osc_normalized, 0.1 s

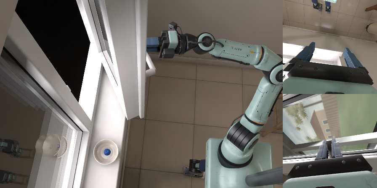R 440 -356 1419, 98 19 11, 10 6 -99, 17. L 313 173 1269, 0 0 -100, 0 100 0, 94. Camera 380 107 2220, 4 -34 -94, -99 -11 0

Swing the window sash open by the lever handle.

[-0.004, 0.003, -0.013, 0.000, 0.000, 0.000, 0.05, 0.000, 0.000, 0.000, 0.000, 0.000, 0.000, -1.00]
